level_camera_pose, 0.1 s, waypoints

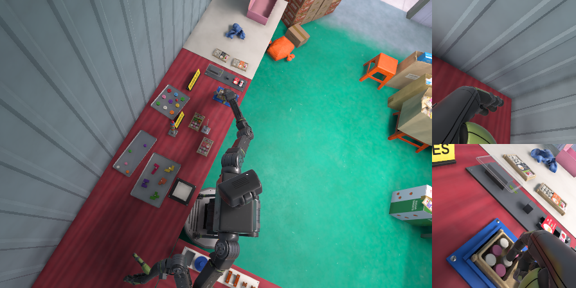R 301 1736 984, -8 100 -6, 16 7 99, 38, tips 15 11 114, 15 83 115, 6 43 74, -10 40 66, -21 39 59. L -198 1336 -131, -90 18 39, 29 -42 86, 96, tips 15 12 123, 21 -106 124, 4 -106 125, -13 -107 122, -28 -104 102. Base. Camera 1761, 13 93 33, 99 -14 0
R575934496492600494516507599038t500500500i500500500m500500500r500500500l500500500 L451834217410518539529458586096t500500500i500500500m500500500r500500500l500500500 B500500500

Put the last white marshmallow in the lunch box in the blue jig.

R575934496492600495516507599037t499501500i500499500m500500498 L450834217410517539529458586096 B500501500
